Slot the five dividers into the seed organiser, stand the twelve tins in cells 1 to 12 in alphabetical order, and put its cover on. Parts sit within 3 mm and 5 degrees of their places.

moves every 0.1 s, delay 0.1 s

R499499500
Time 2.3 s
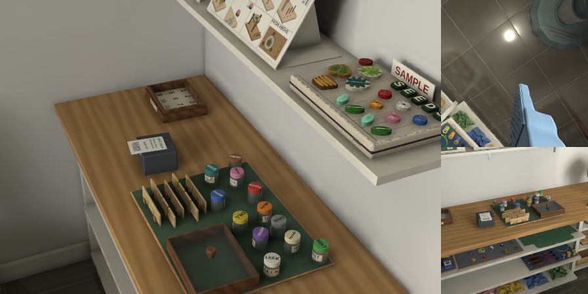C534 R356746360499600500411499545090e294613338

B501500500
B505500500
B510500500
R499499500 B515500500
B520499500
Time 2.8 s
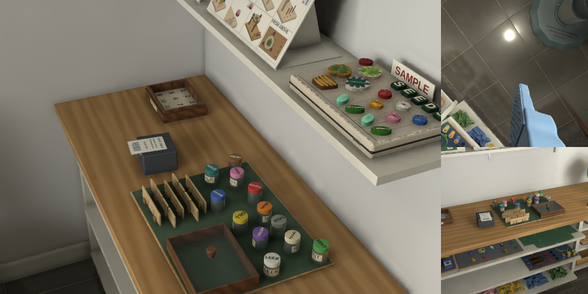C534 R357746362499600500411499545090e295613339

B524499500
B529499499
B534499499
B539499500
B543499500
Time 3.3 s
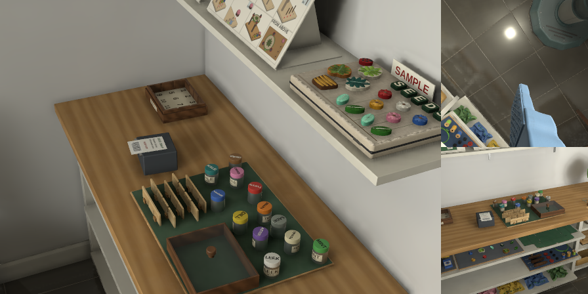C534 R364746375499600500411499545090e302613351

B547499499
B550499499
B554498500
B558498500
B561498499
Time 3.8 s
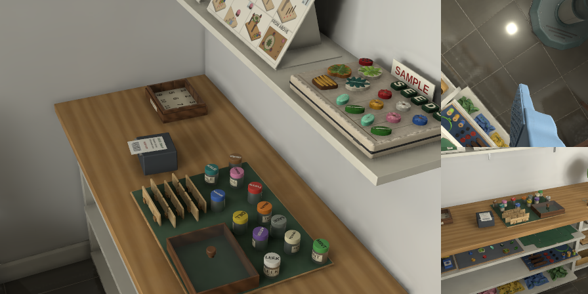C534 R377746398499600500411499545090e313613373

B564498499
B567498499
B570498499
B571498499
B573498500
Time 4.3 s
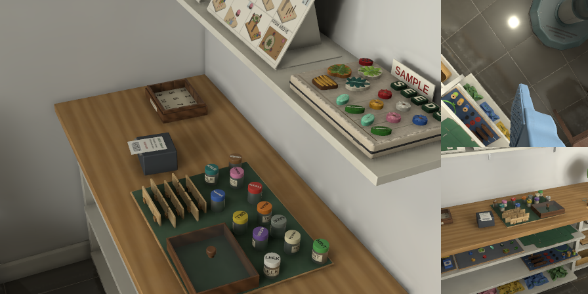C534 R394746428499600500411499546090e330613403

B575499500
B576498499
B577498499
B577498499
B578498499
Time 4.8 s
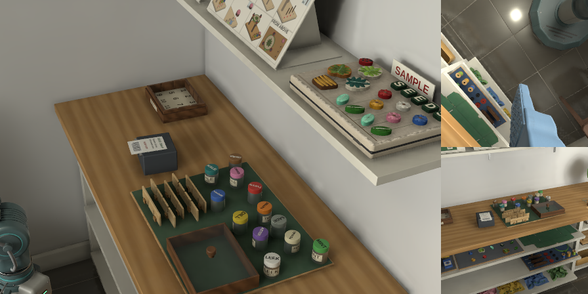C534 R413746463499600500411499546090e349613438

B578498499
B577498499
B576498499
B576498499
B575498499
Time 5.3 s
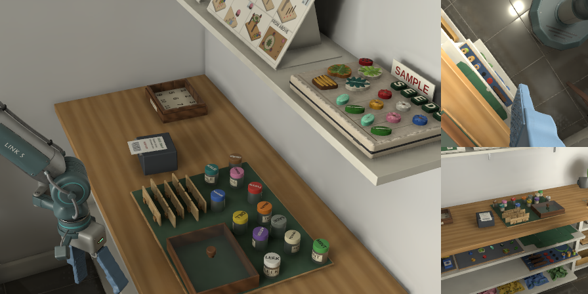C534 R433746498499600500411499546090e369613473

B572498499
B570498500
R498498499 B568498500
B566498499
B563498499
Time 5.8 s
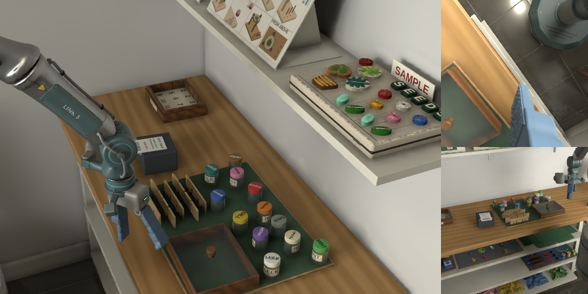C534 R451746530499600500411499546090e387613506

B560498499
B556498500
B553499500
B549499499
B545499499
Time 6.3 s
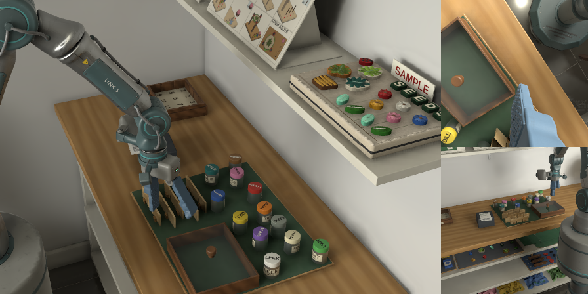C534 R466746556499600500411499547090e402613533

B541499500
B537499500
B532499499
B527499499
B522499500
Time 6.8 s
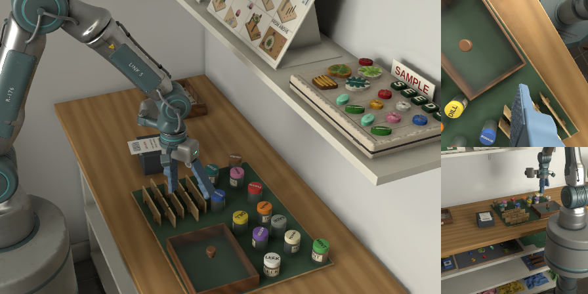C534 R476746574499600500412499547090e413613551

B518499500
B513500500
B508500500
hold
hold
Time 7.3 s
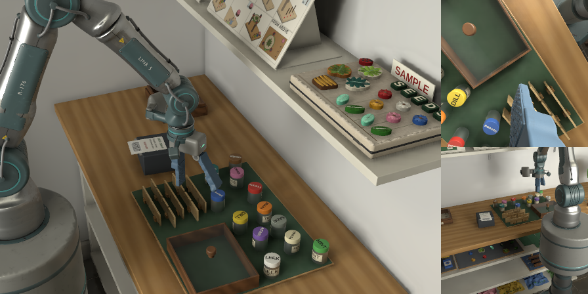C534 R479746580499600500412499547090e417613559

hold
R499501500
R499508501e501510501
R499516500e500519501
R498523499e501524501
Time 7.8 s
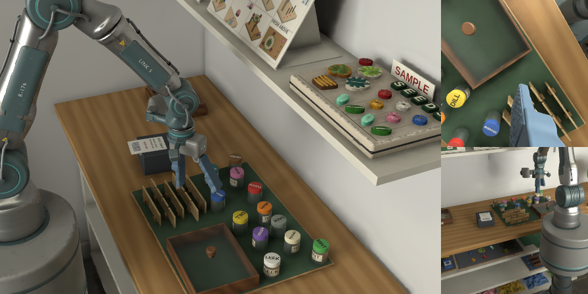C534 R479749580499600500412499547090e417614559

R499526499e504524502
R498525500e504523502
R498521500e502522501
R498518500e500521500
R499518499e500521500
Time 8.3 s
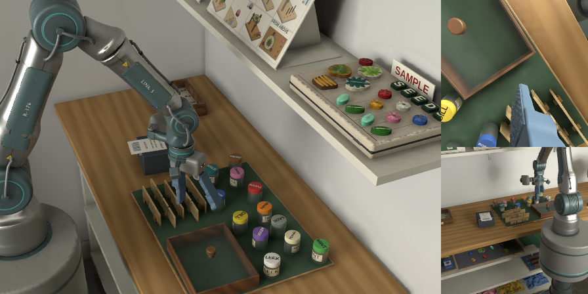C534 R479762580499600500412499547090e418626559

R499515499e498520499
R499507500e497514499
hold
R499498500
hold
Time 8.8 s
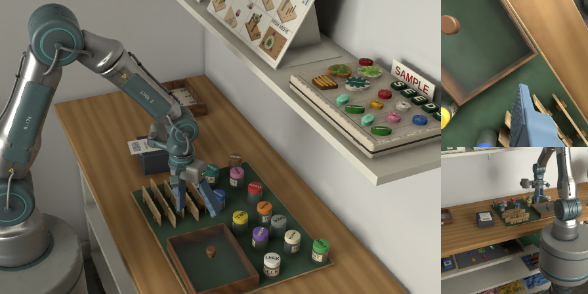C534 R479767580499600500412499547090e417634559

hold
hold
B507503500
B517508500
B524511500
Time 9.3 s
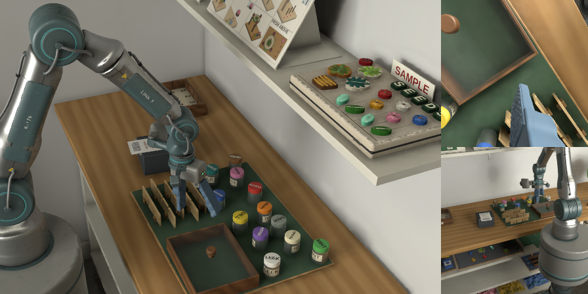C534 R479767581499600500412499547090e417634560

B521510500
hold
hold
hold
hold
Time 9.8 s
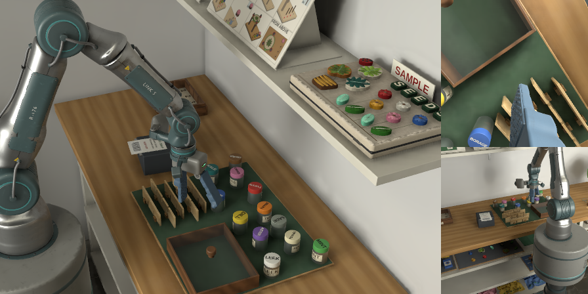C534 R480767589499600500412499547090e417634568

hold
hold
hold
R498499504500498499460
R498499510499495499460
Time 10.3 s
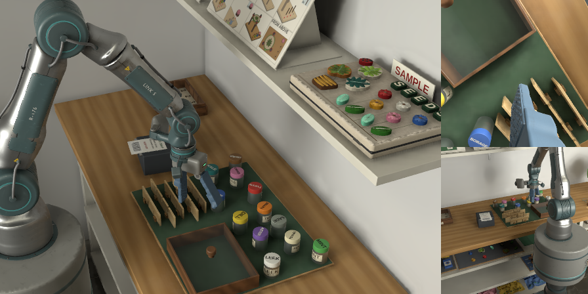C534 R480767589499600500412499547090e417634568

R498499520498491498460
R498500528497487497465
R497500535497484497500
R496500538496482497500
R496500538496481497500
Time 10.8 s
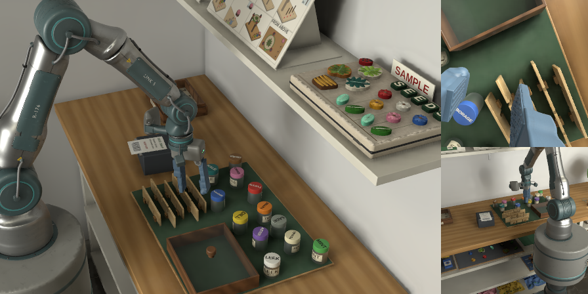C534 R479768603504600495404505526050e417634574

R497500538497481496500
R497500537497482496500
R497500536497482496500
R497500536497482497500
R497500535497482497500
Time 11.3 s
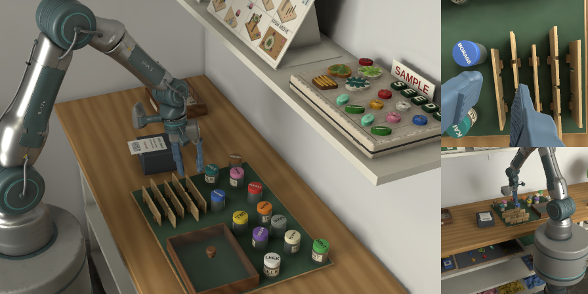C534 R478769622513599491401512492037e416637584

R497500535496482497500
R497499535497481496500
R497499534497481496500
R497499533497482496500
R498500533497482496500
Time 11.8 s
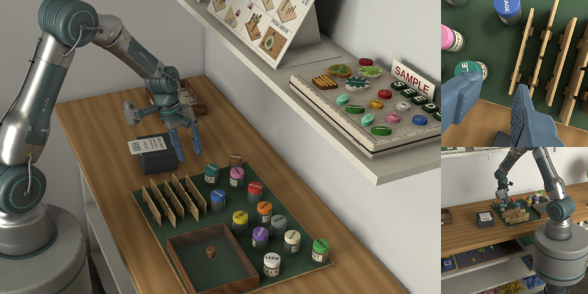C534 R477769641522597490411516458037e415640594

R498500533497482496500
R498500535496482497500
R497500539496482497500
R496500546497482496500
R496500552497482496500
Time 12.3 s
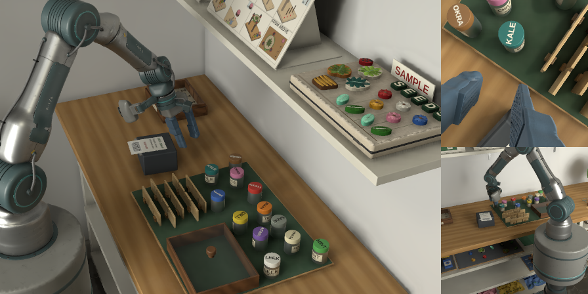C534 R476770661531595492430517430037e414645604

R496500555497482496500
R496500554497482496500
R496500552497482496500
R496500549497482497500
R497500547497481497500
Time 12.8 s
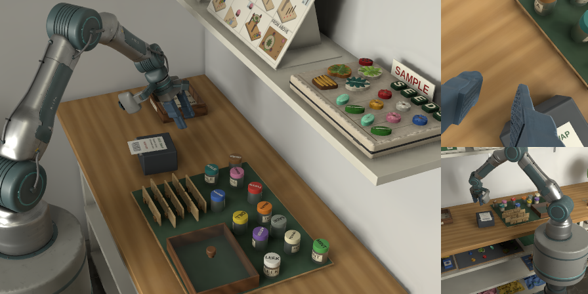C534 R474771689539592497458515411037e413655619

R497499544497481496500
R497500543497481496500
R497500542497482496500
R497500542497482496500
R497499541497481496500
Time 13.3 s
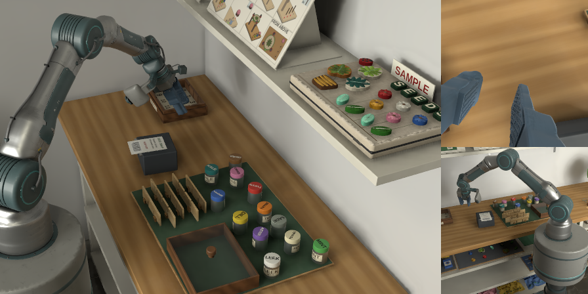C534 R472771713544590505491510401037e411666630

R497499541497481496500
R497499541497482496500
R498501539497482496500
R497503537497482496500
R498508530498485497500
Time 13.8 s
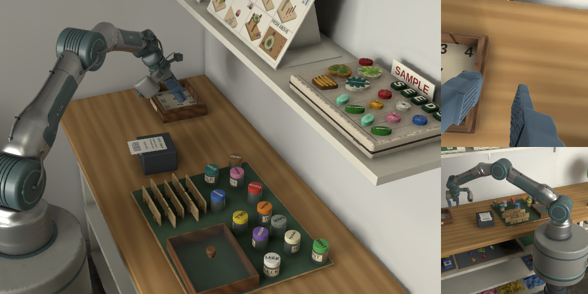C534 R471772734546588514525502403037e410680640

R498513522499490498500
R500515512500495498500
R500514505
R500507501
hold
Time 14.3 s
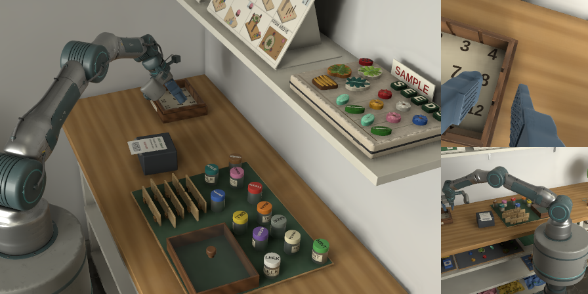C534 R470780743547586518537499407037e410692645

hold
hold
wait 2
R499498497
hold
R500497497
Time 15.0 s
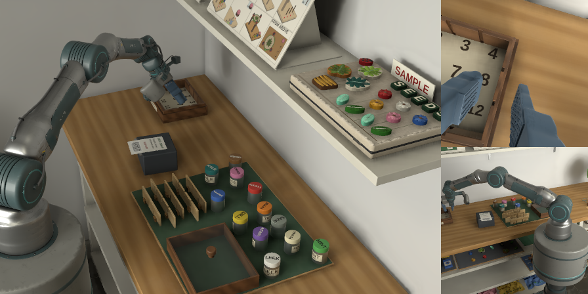C534 R470780743547586519537500407037e410692645

hold
hold
hold
R498505499
R497511500
R497518501501499501500
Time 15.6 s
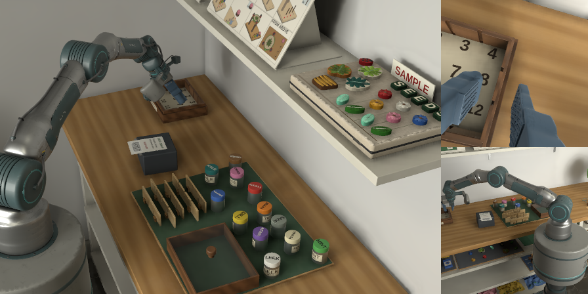C534 R470780743547586519537500407037e410692645

R497522501
R498526499
R499527499
R499519501
R498512502
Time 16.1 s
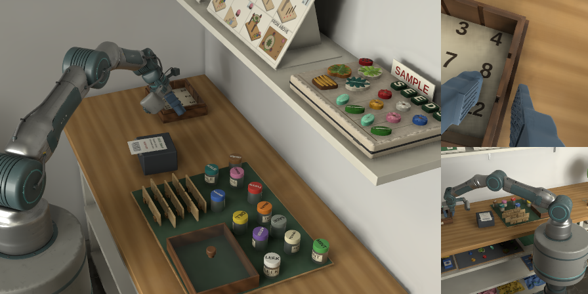C534 R469793744546587520538501408037e411698647

hold
hold
R500499498
R500499498500500500464
hold
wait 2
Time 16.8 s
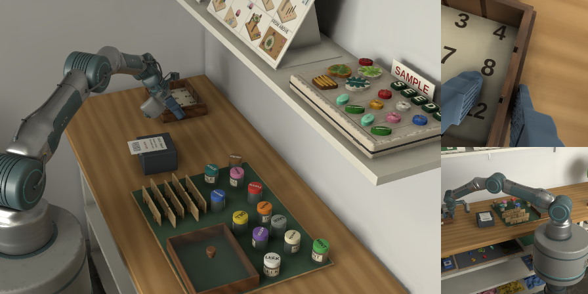C534 R468796745546587520538501408037e411701648

hold
hold
hold
hold
hold
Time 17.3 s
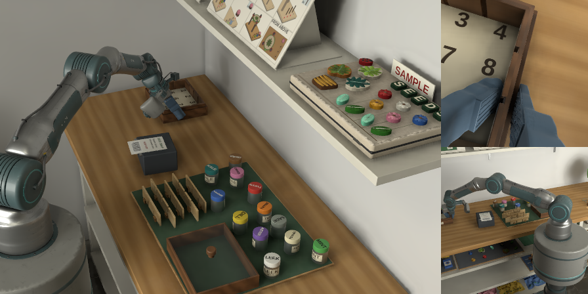C534 R468796745546587519538500408015e411702648

hold
R502498494
R505498487
R509498475
R512498465
R514497461
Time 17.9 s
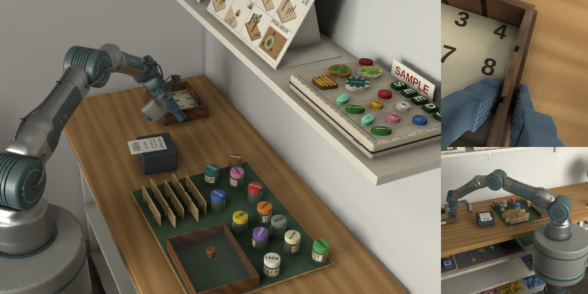C534 R470796739546587519539500408015e411696647

R515497460
R514497461
R514497461
R513497461
R513497461
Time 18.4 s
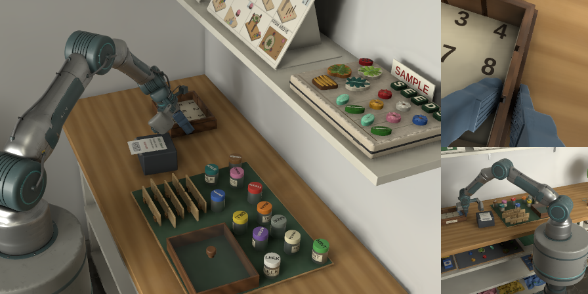C534 R478796719546587519539500408015e416682638

R513497461501501500500
R514497462
R513497462
R513497462
R513496461
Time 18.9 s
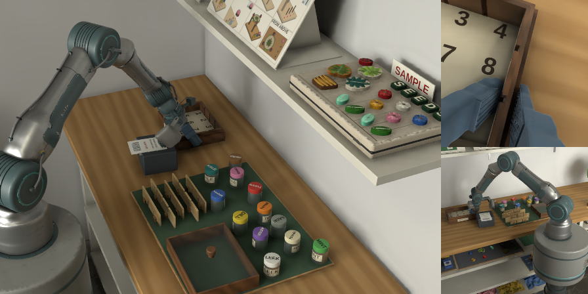C534 R485796699546587519538500408015e421672630

R513497461
R512497462
R512497463
R512497463
R511497465
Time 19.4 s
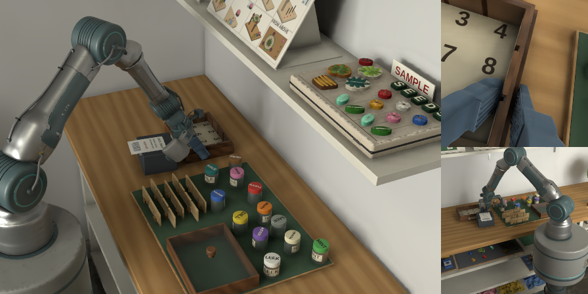C534 R492796680546587519539500408015e426665620

R508497473
R505497483
R502497492
hold
R499497499
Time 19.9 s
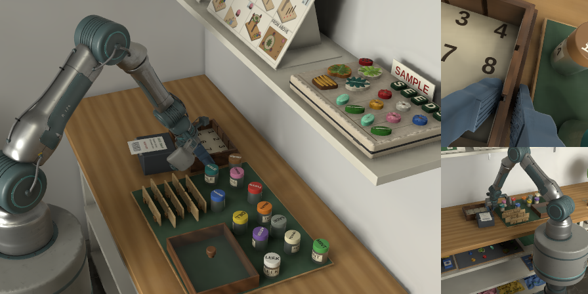C534 R496796670546587519538500408015e430662615

hold
R499497500501500500521
hold
hold
R498499499
R498499499
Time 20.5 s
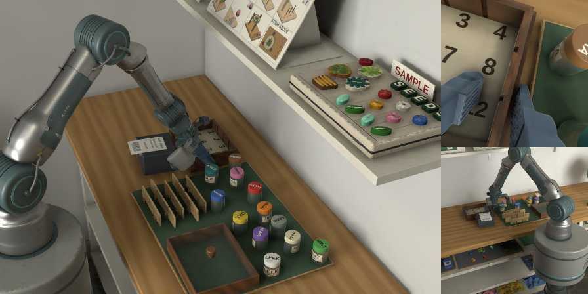C534 R496795670546587519538500408036e430661614

R499494498
R500486497
R499473497
R498463497500501500500
R495464493501504501500
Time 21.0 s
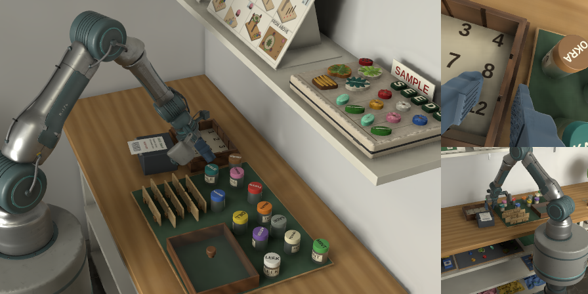C534 R496787669546587520538501408036e428658612

R491474487501508503500
R488485482501513505500
R486493480502517506476
R485498478503518507500
R484500477503518507500
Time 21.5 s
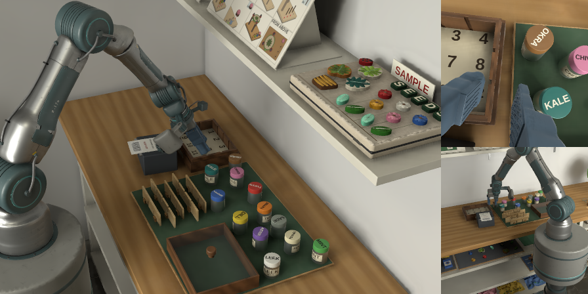C534 R491778662543589513517506402026e422649605

R485500476502518507500
R484500476502518507500
R484500477502518507500
R484499477502518507500
R484500477502518507500
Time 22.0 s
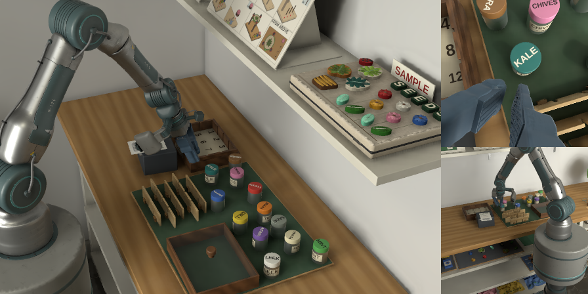C534 R483778650534594504483510402012e419645600

R484499477502518506500
R484499477502518506500
R484500477502518507500
R484500477503518507500
R484499477503518507500
